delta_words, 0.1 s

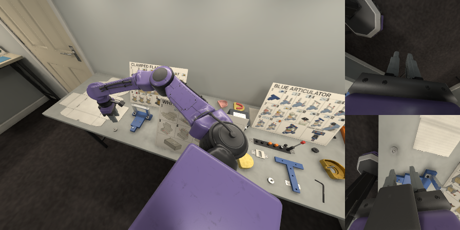R -350 566 424, 0 100 0, -8 1 100, 37. L -520 462 -183, 0 100 0, -99 0 -16, 20. Base. Head -53 52. Camera 674, 0 79 62, 100 0 0

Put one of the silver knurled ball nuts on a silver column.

R left 30 down 31 near 17 ccw 5 L right 0 B500500500
